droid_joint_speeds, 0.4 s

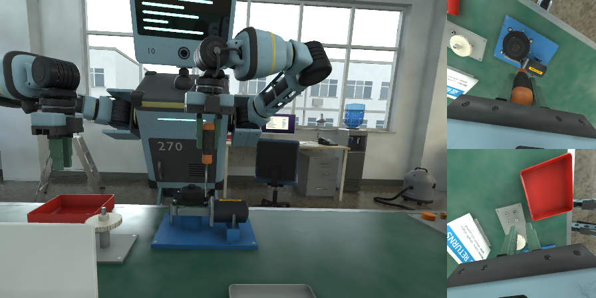R joints 137 55 -95 118 -77 94 -26, 441 -250 188, 1 0 -100, -100 2 -1, 19. L joints 154 29 -105 107 120 -83 85, 441 99 247, -1 -1 -100, -22 98 -1, 29. Torso joints 375. Base. Camera 995 107 318, -99 6 -15, 5 100 4

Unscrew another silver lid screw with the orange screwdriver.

[0.00, 0.00, 0.00, 0.00, 0.00, 0.00, 0.00, 0.83, 0.19, -0.06, -0.22, 0.00, 0.15, 0.15, 1.57, 1.00, 0.002, 0.000, 0.000, 0.000]
